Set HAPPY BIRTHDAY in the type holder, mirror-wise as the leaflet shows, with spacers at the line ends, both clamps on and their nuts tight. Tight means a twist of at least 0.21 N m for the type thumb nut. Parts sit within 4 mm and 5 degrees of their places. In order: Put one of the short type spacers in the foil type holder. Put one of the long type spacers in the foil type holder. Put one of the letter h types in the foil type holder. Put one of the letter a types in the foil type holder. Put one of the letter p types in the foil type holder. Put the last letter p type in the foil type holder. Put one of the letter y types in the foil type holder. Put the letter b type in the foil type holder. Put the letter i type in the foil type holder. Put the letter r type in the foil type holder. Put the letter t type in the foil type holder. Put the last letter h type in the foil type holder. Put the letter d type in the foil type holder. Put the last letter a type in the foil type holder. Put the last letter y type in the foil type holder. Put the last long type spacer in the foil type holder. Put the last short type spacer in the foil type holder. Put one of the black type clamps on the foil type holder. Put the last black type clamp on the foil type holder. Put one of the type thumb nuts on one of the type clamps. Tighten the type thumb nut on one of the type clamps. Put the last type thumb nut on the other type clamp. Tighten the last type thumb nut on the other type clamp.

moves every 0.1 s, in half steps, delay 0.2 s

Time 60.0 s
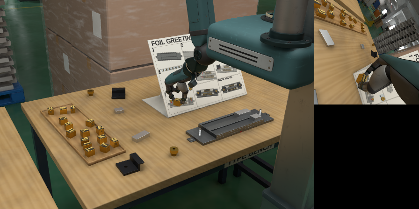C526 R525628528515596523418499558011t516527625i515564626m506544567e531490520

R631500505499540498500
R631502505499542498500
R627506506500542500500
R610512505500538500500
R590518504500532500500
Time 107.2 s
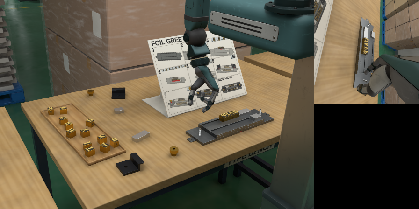C526 R532629516457584468590543491022t515521624i515573626m506543574e534483523

R423502493517404535500
R424500492517402532500
R424500492521402530500
R423500490524402527500
R421500489527402525500
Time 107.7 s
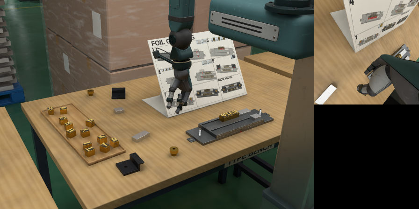C526 R511629512471579445547561564022t515521624i515573626m506543574e522481514

R419498486530402522500
R419498483531402521500
R419498480534402518500
R419498477537404515500
R418498476540406516500
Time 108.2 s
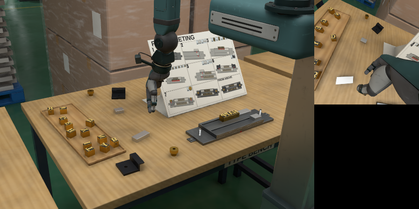C526 R492628509502590455465542584022t515521624i515573626m506543574e512482503

R417498474544408515500
R417500471549408513500
R417500468550410512500
R413502467556412513500
R409504468559414513500
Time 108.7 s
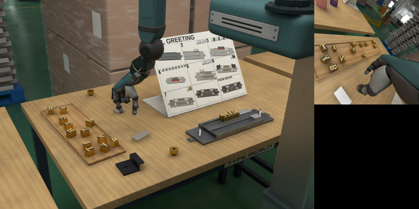C526 R472628504511599502408509537022t515521624i515573626m506543574e504486491

R405510466561418513500
R402516466563424514500
R413532470557438514500
R431548475547452512500
R461548486531472508500
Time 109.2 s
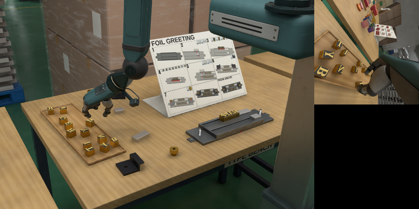C526 R446631498481583552405498469022t515521624i515573626m506543574e497499478

R485538495515488505500
R499520498
hold
R500502497500500500500
hold
